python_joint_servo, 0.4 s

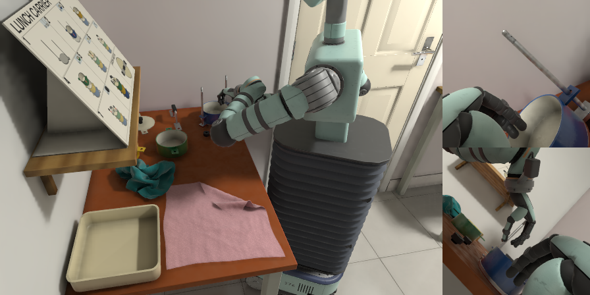R joints -32 28 -11 132 101 -20 -74, 302 -174 42, 59 41 -70, 58 39 72, 22, tips 13 22 105, 18 56 106, 4 56 105. L joints 60 22 -72 117 34 -103 108, 423 -78 95, 32 -13 -94, -87 35 -34, 22, tips 12 -21 104, 18 -56 105, 4 -56 105. Torso joints 243. Base. Camera 63 1074 753, 25 -76 -59, -95 -32 1
right.servo_j([-0.560, 0.494, -0.186, 2.300, 1.768, -0.356, -1.294])
right.gripper.move(0.022)
right.move_thumb(0.013, 0.022, 0.105)
right.move_index(0.018, 0.056, 0.106)
right.move_middle(0.004, 0.056, 0.105)
left.servo_j([1.052, 0.379, -1.261, 2.038, 0.593, -1.804, 1.883])
left.gripper.move(0.022)
left.move_thumb(0.012, -0.021, 0.104)
left.move_index(0.018, -0.056, 0.105)
left.move_middle(0.004, -0.056, 0.105)
torso.move(0.243)
base.move(0.000, 0.000, 0.000)

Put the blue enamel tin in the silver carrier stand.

right.servo_j([-0.560, 0.493, -0.186, 2.298, 1.771, -0.358, -1.297])
right.gripper.move(0.021)
right.move_thumb(0.012, 0.022, 0.105)
right.move_index(0.017, 0.056, 0.105)
left.servo_j([1.026, 0.388, -1.341, 1.970, 0.481, -1.692, 1.897])
left.gripper.move(0.021)
left.move_thumb(0.013, -0.023, 0.105)
base.move(0.000, 0.000, -0.001)
